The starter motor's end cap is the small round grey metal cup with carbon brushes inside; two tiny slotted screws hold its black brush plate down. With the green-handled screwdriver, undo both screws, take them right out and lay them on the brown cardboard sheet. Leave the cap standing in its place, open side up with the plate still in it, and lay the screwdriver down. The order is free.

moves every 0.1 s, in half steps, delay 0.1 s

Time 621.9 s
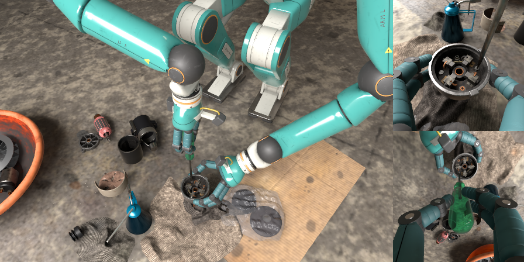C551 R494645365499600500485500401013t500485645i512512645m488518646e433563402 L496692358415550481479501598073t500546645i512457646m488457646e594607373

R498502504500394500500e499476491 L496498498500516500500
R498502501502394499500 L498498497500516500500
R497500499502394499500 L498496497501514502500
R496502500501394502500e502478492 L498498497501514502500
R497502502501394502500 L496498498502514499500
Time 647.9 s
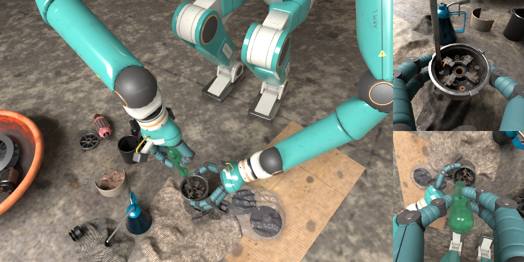C551 R486646352522598500412520543013t500485645i512512645m488518646e428560405 L495692358413548491491501600073t500546645i512457646m488457646e588602363

hold
hold
R498500501
hold
R498504501
R500506500
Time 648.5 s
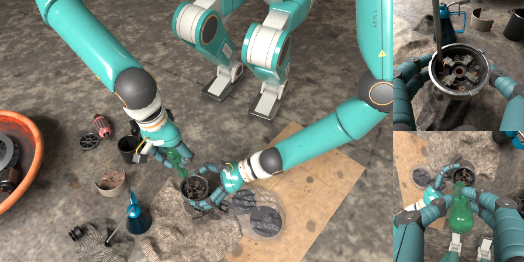C551 R486647352522598500412520543013t500485645i512512645m488518646e428560405 L495692358413548491491501600073t500546645i512457646m488457646e588602363

R500504500
R500502500502500499500
hold
hold
R503500501499496503500
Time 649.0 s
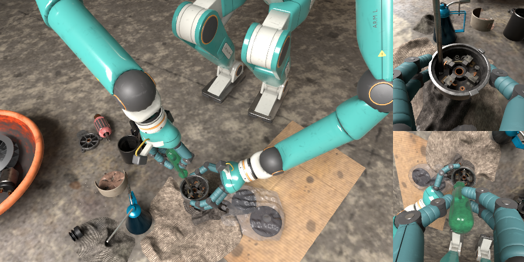C551 R486647352522597501412520543013t500485645i512512645m488518646e428561405 L495692358413548491490500600073t500546645i512457646m488457646e588603363

R507500500500492507500
R522498498500502514500
R536498496502514522500
R544500496503508524500
R543502497503494524500
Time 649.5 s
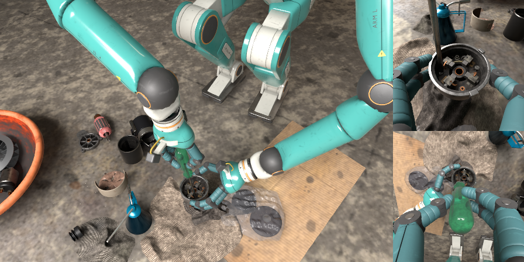C551 R493647352508600501411507545013t500485645i512512645m488518646e438559399 L495692358413548492491500600073t500546645i512457646m488457646e588603363

R528502499502478515500e549490476 L500496500
R509504499500468504500
R499504498500464500500
R501504502500460500500
R501504502500460500500
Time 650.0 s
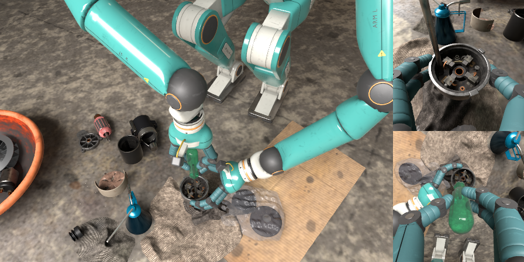C551 R496647351501600502401500515013t500485645i512512645m488518646e444557396 L495692358413548491490500600073t500546645i512457646m488457646e588602363

R501504502500464500500
R501504502500476500500
hold
hold
R499502503500456500500e504492495 L502498499498504501500
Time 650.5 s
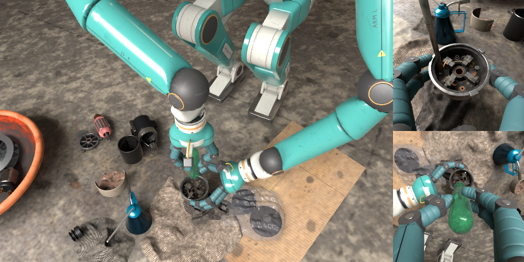C551 R496647351500600502400500501013t500485645i512512645m488518646e445557395 L495692358413548492491500600073t500546645i512457646m488457646e588602363

R500502504502412499500 L502498499498506501500
R502502503502394499500 L502498499500508500500
R501504502500392500500e506490494 L503498498500508500500
R499504503500392500500 L503498498500508500500
R500502504500392500500 L502496499500508500500
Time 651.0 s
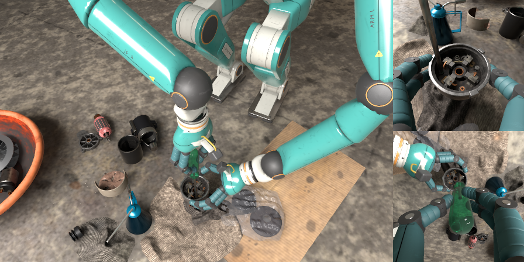C551 R497647352498600502447500415013t500485645i512512645m488518646e446555394 L495692358412547499498500600073t500546645i512457646m488457646e586601360

R498502504500392500500e501492497 L502498499497508499500
R498502504501392502500 L503498498497508499500
R499504503503392501500 L502498499500508500500
R498504504502392499500e497494499 L503498498500508500500
R497502502500394500500 L502498499500508500500
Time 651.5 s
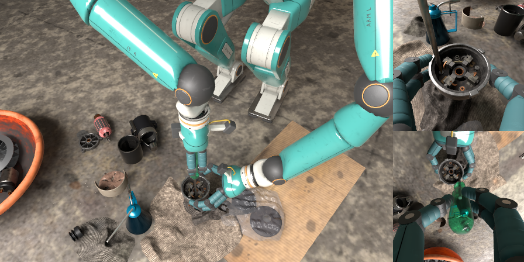C551 R497647353497600500534500406013t500485645i512512645m488518646e446552394 L496692358412548504505500600073t500546645i512457646m488457646e583599357

R497502502500394500500 L502496499500508500500
R497504502502392499500e494490499 L502498499500508500500
R496504500502392499500 L502498499498510501500
R496502500500392500500 L501498497498508501500
R496502500500392500500e496494500 L502498499499508498500
